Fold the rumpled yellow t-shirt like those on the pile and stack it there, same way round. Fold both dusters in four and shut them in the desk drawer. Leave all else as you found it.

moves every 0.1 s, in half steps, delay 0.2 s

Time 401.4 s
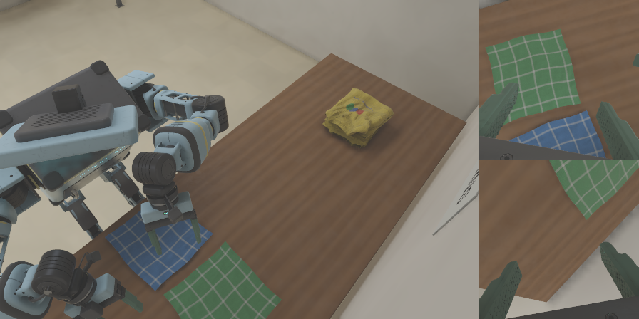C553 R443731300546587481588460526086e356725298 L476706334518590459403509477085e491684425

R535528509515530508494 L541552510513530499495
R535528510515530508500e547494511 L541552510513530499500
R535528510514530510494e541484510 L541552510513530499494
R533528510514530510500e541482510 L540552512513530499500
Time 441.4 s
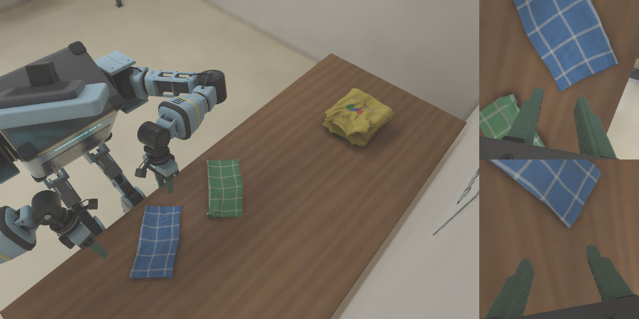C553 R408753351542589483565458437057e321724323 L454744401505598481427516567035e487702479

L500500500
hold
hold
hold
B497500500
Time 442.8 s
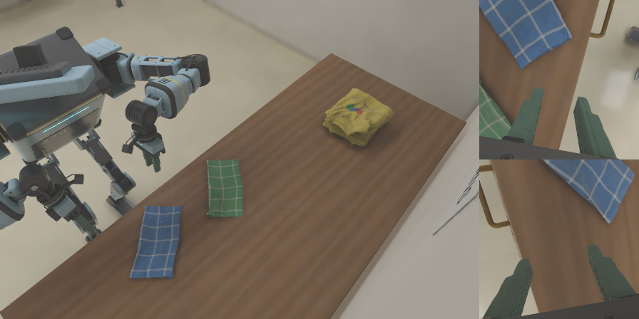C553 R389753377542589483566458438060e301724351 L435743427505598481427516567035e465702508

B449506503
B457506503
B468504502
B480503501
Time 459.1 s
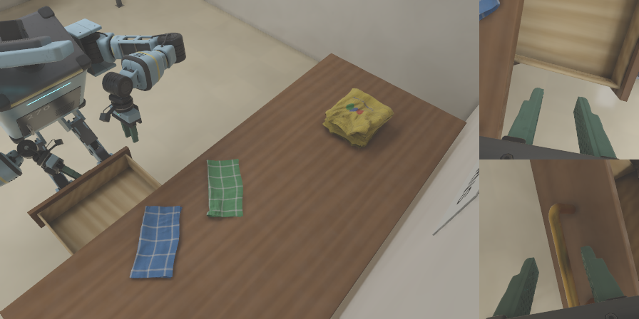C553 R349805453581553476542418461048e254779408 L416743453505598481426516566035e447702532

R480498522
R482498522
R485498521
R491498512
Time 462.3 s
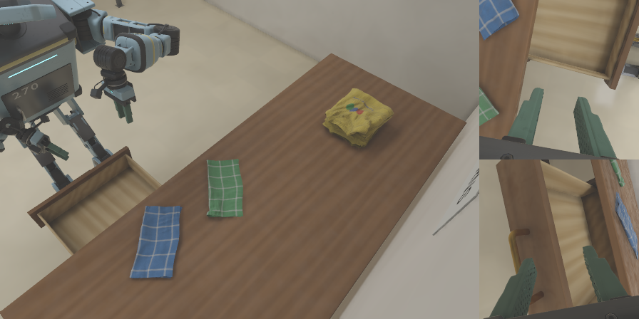C553 R345777457583549474539415464052e237758428 L416718453504598481427516566035e443692529

R537498474500500500493
R557498458
R569496445501500502496
R567488434506502508500e571506453
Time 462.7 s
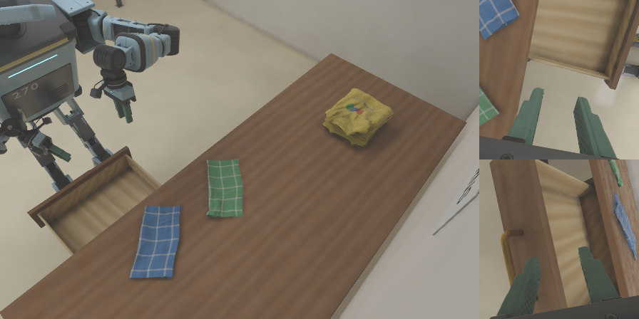C553 R351777453583549474539415464042e243760425 L416718453505598481427516566035e443692529

R558484430511506515497e575498446
R549478425513506522500
R541472426515506524500
R530466429516506527500
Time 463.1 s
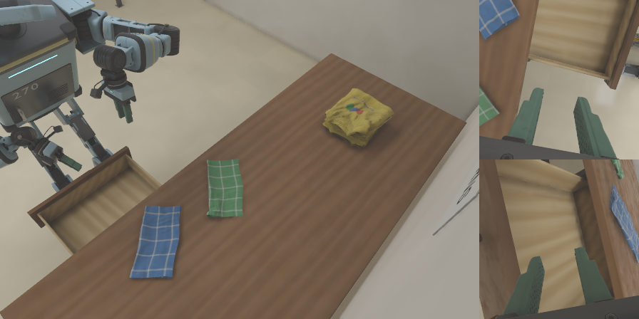C553 R365775438578557474544420458035e259759414 L416718453505598481427516566035e443692529

R518460434516506529500
R508454440518504529500
R502452443519504531500
R499450444519504531500
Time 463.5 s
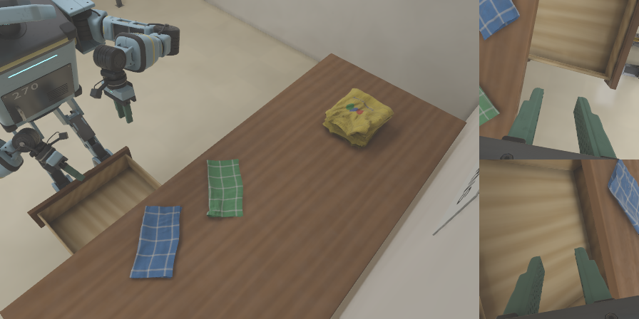C553 R371767423564574479557436448035e273753402 L416718453505598481427516566035e443692529

R499448444518504529500
R499446444518504529500e553446459
R498448448518504529500e544430453
R498458458513504524500e529430456
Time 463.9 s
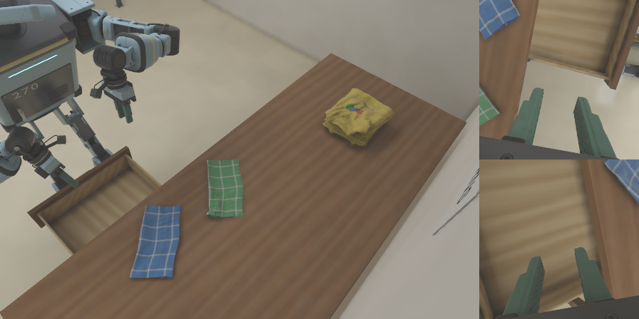C553 R371754408542590490568461438035e285743393 L416718453505598481427516566035e443692529

R499472471508502516500e516446469
R499486485e508472483
R499494496501500502500
hold
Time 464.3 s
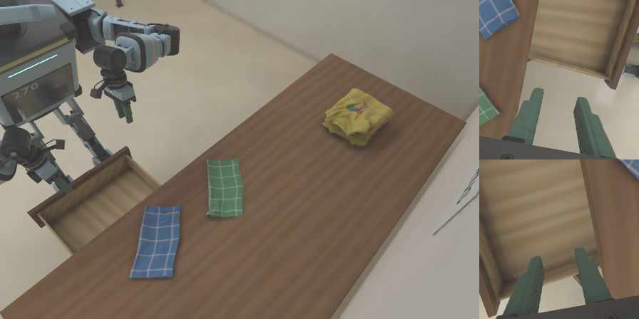C553 R371747401530595496571475434035e289731386 L416718453505598481427516566035e443692529

hold
B501499500
B504496500
B510491500
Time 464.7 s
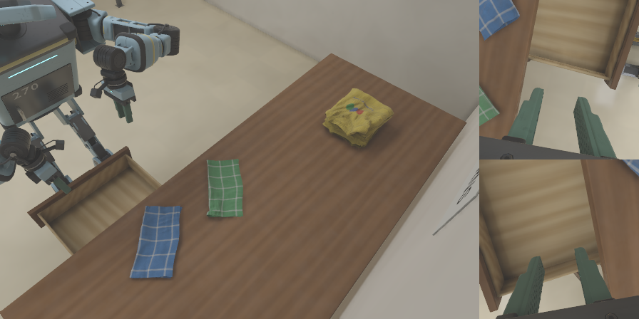C553 R371747401529596496571475434035e289731386 L416718453505598481427516566035e443692529

B517485500
B523479500
B528474500
B532470500
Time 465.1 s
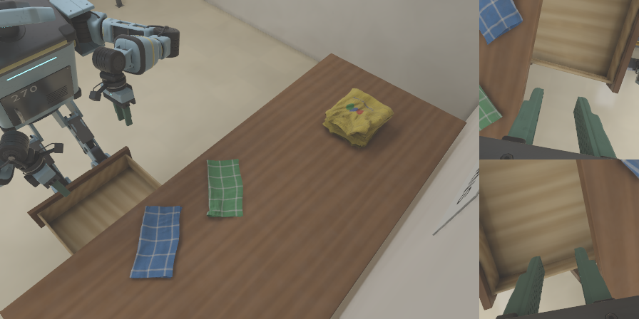C553 R371747395529596496571475434035e290731377 L416718447505598481427516566035e444692520

B535468500
B537466500
B537465500
B537466500
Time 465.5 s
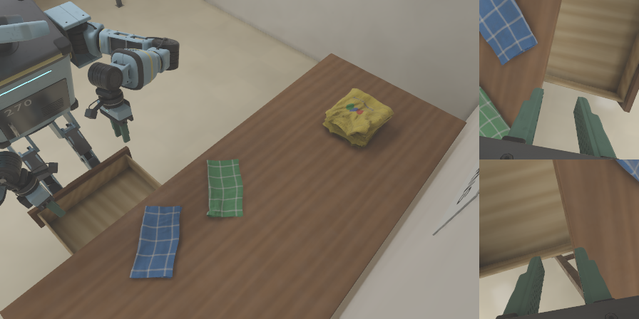C553 R373747375529596496571475434035e292731356 L418718427505598481427516566035e446692499

B535468500
B532471500
B527475500
B522479500
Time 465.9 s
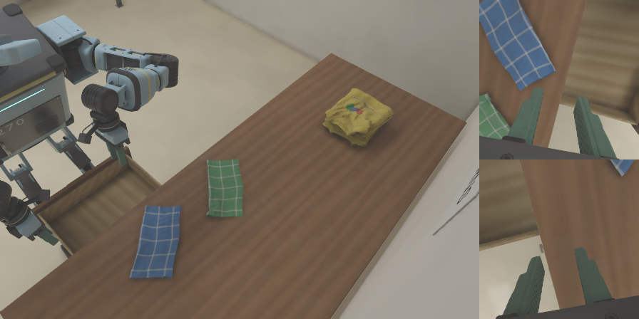C553 R374747353529596496571475434035e293731335 L420718405505598481427516566035e447692478

B517484500
B511490500
hold
hold
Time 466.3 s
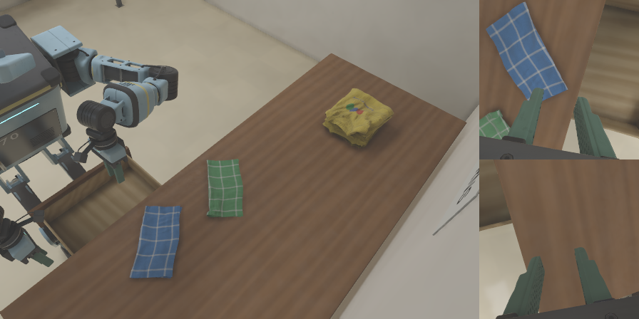C553 R375747339529596496571476434035e294731324 L421718391505598482427516566035e448692467

hold
hold
hold
hold
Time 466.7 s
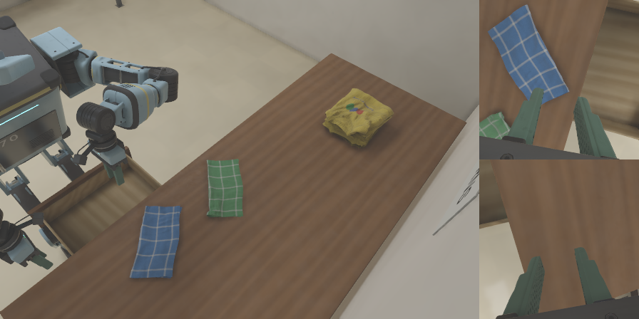C553 R375747340529596496571475434035e294731325 L421718392505598481427516566035e448692468

hold
hold
R518502513502506500500e517492498 L512512495501508502500
R537504525506514501500e535482498 L528526486501516504500
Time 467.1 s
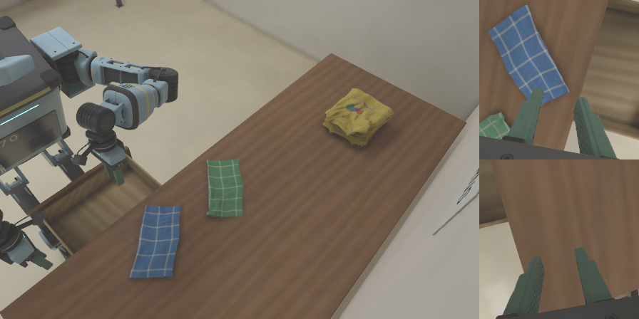C553 R375747340529596496571475434035e294731324 L421718392505598481427516566035e448692468

R559506537510524502500e556472499 L544540480502524507500
R575506549512530501500e571466503 L555550476504530509500
R580508552512532501500e582480518 L558556475504534509500
R580508552514532501500e584496535 L558554475502534509500
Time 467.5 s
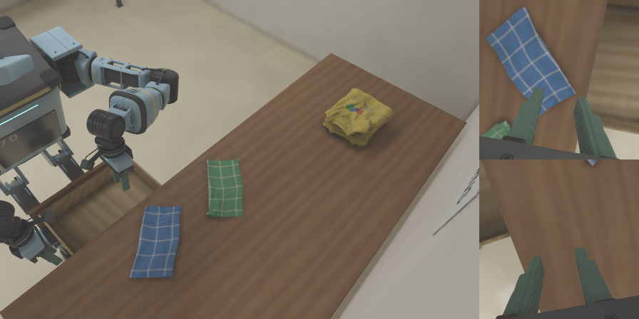C553 R387748348527596497559481422035e306726325 L429726388496599484438511578035e448697468

R579508554514532501500 L558554473502534509500
R579506554512532501500 L558554475502534507500
R579508554512532503500 L558554475502536507500
R578510552512532501500 L556554474502536509500
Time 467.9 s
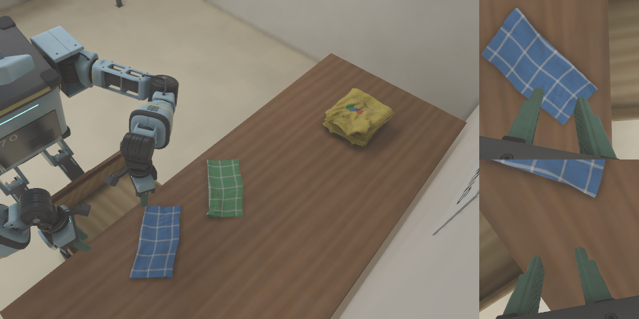C553 R403750358526597500541489410035e324725334 L441737383487598488457505590035e446701464

R575518547512532501500 L547558474504534509500
R571530540512532501500 L537564474502534509500
R563546530507532496500 L521570474501534506500
R555558520502530492500 L504574474501530506500
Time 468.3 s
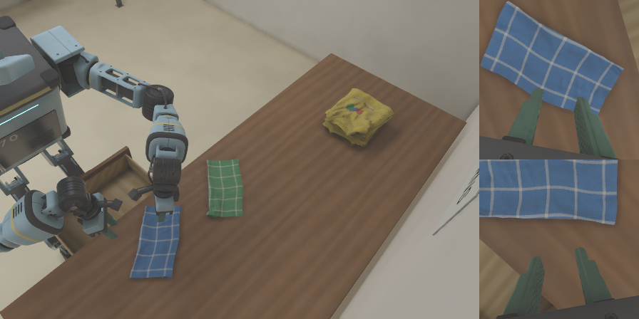C553 R420753369524597502517498402035e339725347 L452749377477597496482500598035e441704451

R541558510500524492500 L493564478499524506500
R526546504500516492500 L489548485499516504500
R512526501501508496500 L494526492500508502500
R504508499500502498500 L499508498
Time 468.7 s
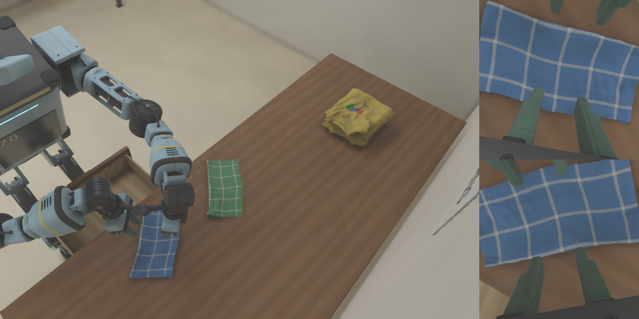C553 R430765373528596499497500400035e342729354 L453764373471596501503500600035e433707440

R500500498
hold
R499502498 L500502500
R500508498 L500506502
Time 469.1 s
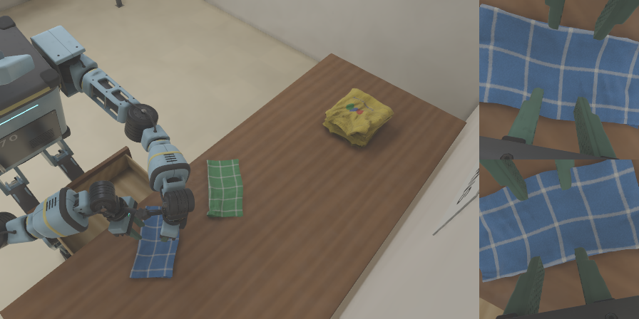C553 R431767373529596499495500400035e342730354 L452766372470596501505500600035e432708439

R502514500500498500500 L501514502500498500500
R505522503500494500500 L501522504500494500500
R506528501500492500500 L501526506500492500500
R506532501500492500500 L502530509500492500500
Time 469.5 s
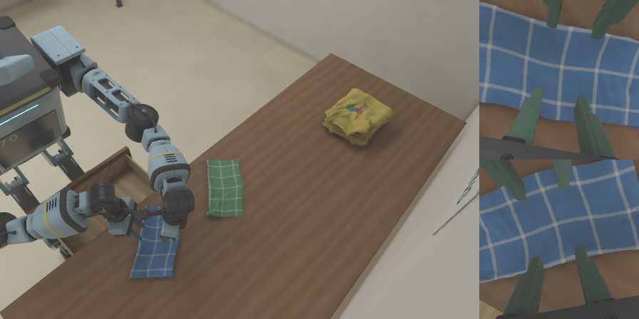C553 R432769373529596499496500400035e342731355 L452768372470596501504500600035e433709440

R506532501500494500500 L501530506500494500500
R504530501 L501530504
R500528500500498500500 L501530502
R500526500 L500526500
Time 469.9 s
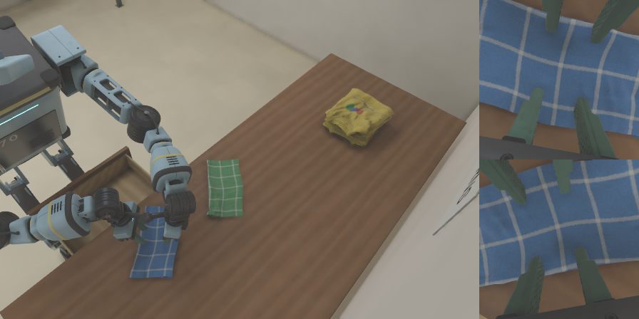C553 R433776373529596500501500400035e342732357 L452775374470596499499500600035e433713442

R500518500 L500518500
R500508500
R500502500500500500497 L500502500
R500500500500500500496
